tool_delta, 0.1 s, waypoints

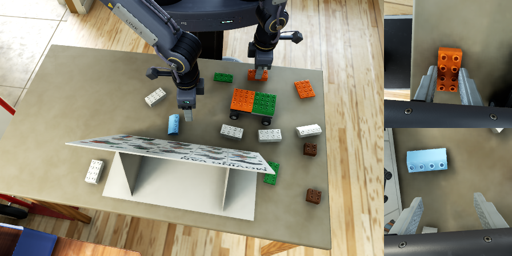R -45 701 443, 0 100 0, 3 0 100, 72. L 180 742 596, 0 100 0, -10 0 -99, 30. Base. Camera 773, -5 88 47, 100 5 0

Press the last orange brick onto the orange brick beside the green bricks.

R500499500 L500500500501499499484 B500500500
